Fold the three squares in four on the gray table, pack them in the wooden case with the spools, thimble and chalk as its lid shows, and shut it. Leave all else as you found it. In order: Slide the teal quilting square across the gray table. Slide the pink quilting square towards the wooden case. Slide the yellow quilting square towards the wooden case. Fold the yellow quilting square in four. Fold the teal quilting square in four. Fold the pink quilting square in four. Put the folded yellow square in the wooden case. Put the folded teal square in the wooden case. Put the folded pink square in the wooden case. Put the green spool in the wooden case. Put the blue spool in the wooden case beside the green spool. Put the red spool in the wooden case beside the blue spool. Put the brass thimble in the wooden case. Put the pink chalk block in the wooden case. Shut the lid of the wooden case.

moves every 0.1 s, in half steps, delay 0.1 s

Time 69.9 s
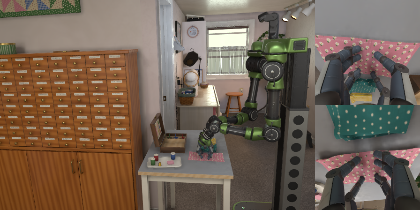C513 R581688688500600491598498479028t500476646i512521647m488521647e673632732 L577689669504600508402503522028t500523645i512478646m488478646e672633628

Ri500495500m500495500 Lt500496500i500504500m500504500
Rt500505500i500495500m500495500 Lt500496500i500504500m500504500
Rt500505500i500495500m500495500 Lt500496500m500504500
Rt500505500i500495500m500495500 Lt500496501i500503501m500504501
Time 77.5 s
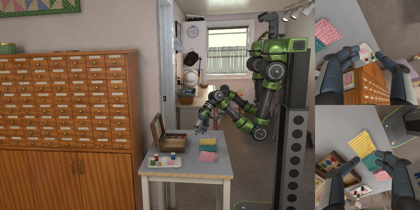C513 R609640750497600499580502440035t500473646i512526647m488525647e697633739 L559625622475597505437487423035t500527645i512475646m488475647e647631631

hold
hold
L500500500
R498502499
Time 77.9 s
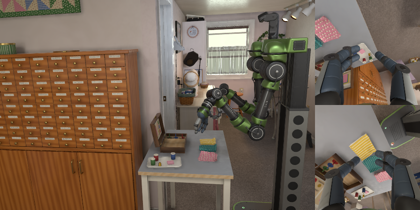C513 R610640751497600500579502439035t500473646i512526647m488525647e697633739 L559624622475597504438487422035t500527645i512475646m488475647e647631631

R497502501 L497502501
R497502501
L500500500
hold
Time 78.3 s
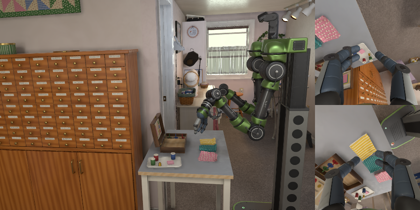C513 R609640751498600500579502439035t500473646i512526647m488525647e696633739 L559624622475597504438487423035t500527645i512475646m488475647e647631631

hold
hold
R502502501 L502502501
R503514499e498516499 L502514501e500516500
R503530499e497532501 L502530501e500532500
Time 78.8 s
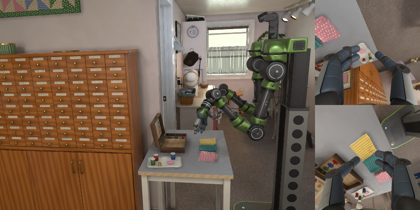C513 R609641751498600500579502439035t500473646i512526647m488525647e697633739 L558624622475597504438487423035t500527645i512475646m488475647e647631631

R503546499e498546499 L503546499e502548501
R502558501e504550499 L503558499e506552500
R502560501e504552499 L503560499e508554500
R502556501e502552501 L502556501e504554499
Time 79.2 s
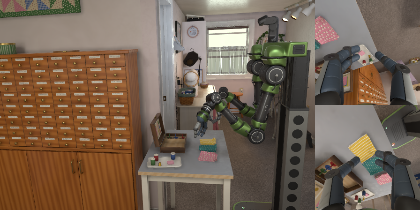C513 R609649751498600500579502439035t500473646i512526647m488525647e697641739 L558633622475597504438487423035t500527645i512475646m488475647e648640631

R502554501e500552500 L502552501e502552501
R502552501e500552500 L502550501e500552500
R502550501e498552499 L502550501e500552500
R503550499e498552499 L502550501e500552500
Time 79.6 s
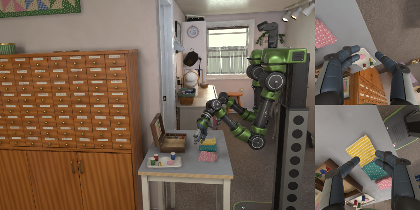C513 R609659751498600500579502439035t500473646i512526647m488525647e698650739 L559643622475597504438487423035t500527645i512475646m488475647e648649631

R503550499e498552499 L502550501e500552500
R503550499e498552499 L503550499e500552500
R502546501e496552501 L503546499e496552499
R502536501e487554500 L503536499e489550501
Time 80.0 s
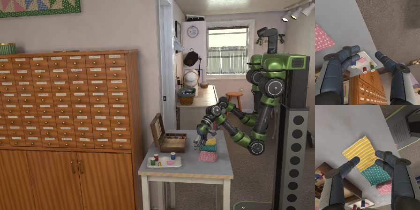C513 R609668751498600500579502439035t500473646i512526647m488525647e697659739 L559652622475597504438487423035t500527645i512475646m488475647e648658631

R502522501e489536501 L502520501
hold
hold
hold
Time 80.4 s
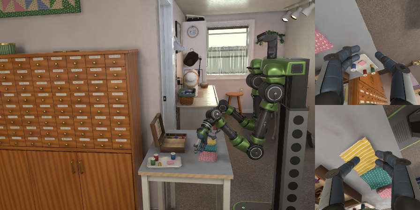C513 R609671751498600500579502439035t500473646i512526647m488525647e696664739 L558655622475597504438487422035t500527645i512475646m488475647e647662631

hold
hold
R500528481500494500500
R498558466500488500500
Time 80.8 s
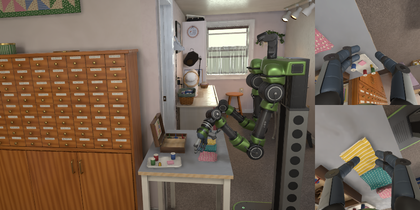C513 R609671751498600500579502439035t500473646i512526647m488525647e697664739 L559655622475597504438487423035t500527645i512475646m488475647e647662631

R499582462500488500500
R502584473500492500500
R502568486
R502546494499498502500
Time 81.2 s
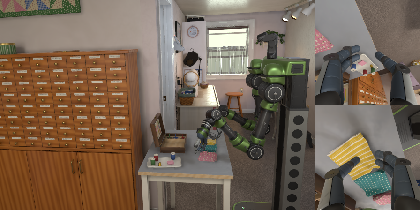C513 R609685745498600500583502444035t500473646i512526647m488525647e704663740 L559655622475597504438487423035t500527645i512475646m488475647e647662631

R501522498
hold
hold
hold
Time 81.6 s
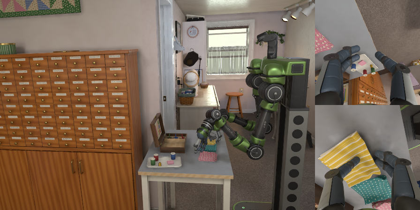C513 R609688745497600500583502444035t500473645i512525647m488525647e706662740 L559655622475597504438487423035t500527645i512475646m488475647e647662631

Rt500505500i500495500m500495500
hold
Rt500505500i500495500m500495500
Rt500505500i500495500m500495500
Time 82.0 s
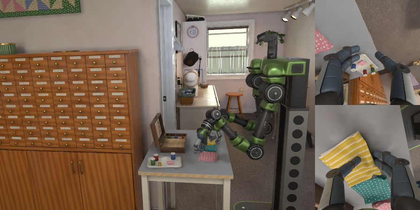C513 R609688745497600500583503444027t500477645i512521647m488521647e706662740 L559655622475597504438487423035t500527645i512475646m488475647e647662631

Rt500505500i500495500m500495500
Rt500505500i500495500m500495500
Rt500505500i500495500m500495500
Rt500505500i500495500m500495500
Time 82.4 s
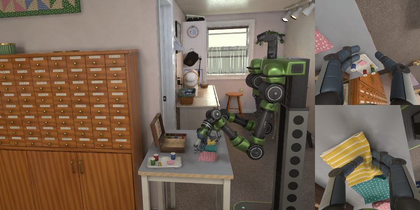C513 R609688745497600500583503444017t500482645i512516647m488516647e706662740 L559655622475597504438487423035t500527645i512475646m488475647e647662631

Rt500505500i500495500m500494500
Rt500505500i500495500m500494500
Rt500505500i500494500m500494500
Rt500505500i500494500m500494500
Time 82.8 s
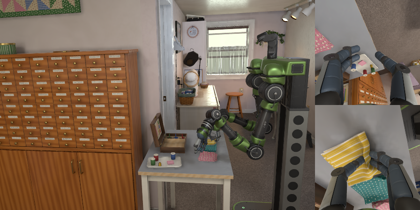C513 R609688745497600500583503444007t500487646i512511647m488510647e706662740 L559655622475597504438487423035t500527645i512475646m488475647e647662631

Rt500505500i500494499m500493499
Rt500505500i500493499m500493499
Rt500501500i500493499m500493499
hold
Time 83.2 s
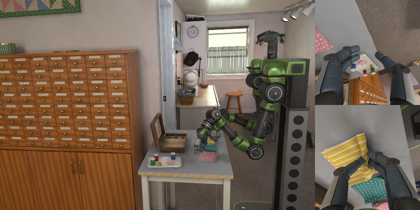C513 R609688745497600500583503444000t500488646i512506648m488505648e706662740 L559655622475597504438487423035t500527645i512475646m488475647e647662631

Rt500503499i500497499m500497499
Rt500508497i500495497m500495497
Rt500512495i500492496m500492496
Rt500514494i500490495m500490495
R500490500
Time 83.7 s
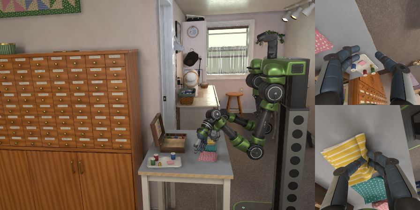C513 R609688745497600500583503444000t500490645i512506647m488505647e706662740 L559655622475597504438487423035t500527645i512475646m488475647e647662631

R492466500
R471436497
R445412493
R426400489
